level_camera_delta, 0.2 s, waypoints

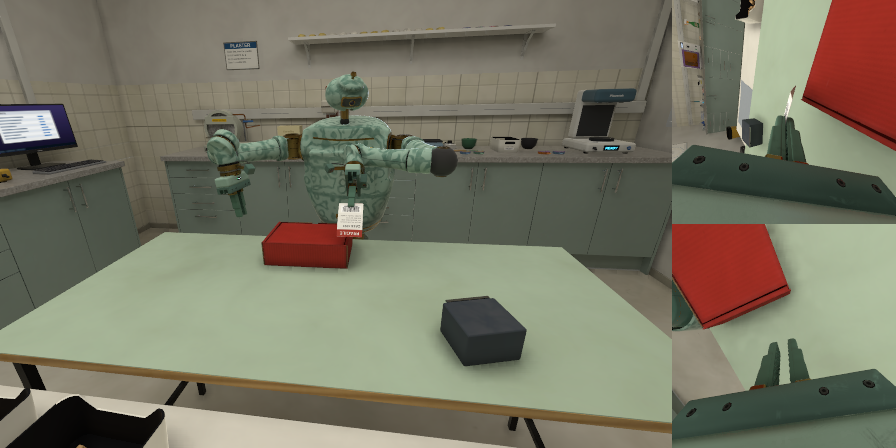R -308 321 976, 14 99 -4, -30 0 -96, 13. L 42 301 968, -11 60 -80, 8 80 59, 0. Base. Camera 487, -1 35 94, 100 2 0

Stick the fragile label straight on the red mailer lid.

R500500500500500500500 L449504519499500501502 B500500500
